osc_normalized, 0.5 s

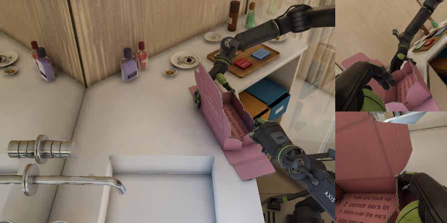R 455 -131 887, -37 74 -56, 90 44 -2, 96, tips 13 -20 119, 21 117 117, 6 115 122, -12 109 121, -27 104 102. L 313 101 956, 28 -48 -83, -38 74 -56, 47, tips 15 -16 124, 24 -78 125, 6 -79 125, -10 -40 66, -21 -39 59. Base. Camera 456 831 1715, 13 -72 -68, -98 -18 0

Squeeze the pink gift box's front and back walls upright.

[0.002, 0.000, -0.001, 0.000, 0.000, 0.000, -1.00, 0.006, -0.022, -0.009, 0.006, 0.022, -0.013, -0.006, 0.000, -0.002, -0.002, 0.011, -0.002, 0.000, 0.000, 0.000, -0.075, 0.107, -0.067, -0.087, -0.068, 0.118, 0.02, 0.000, 0.000, 0.000, 0.000, 0.000, 0.000, 0.000, 0.000, 0.000, 0.000, 0.000, 0.000, 0.000, 0.000, 0.000, 0.000, 0.000, 0.000]
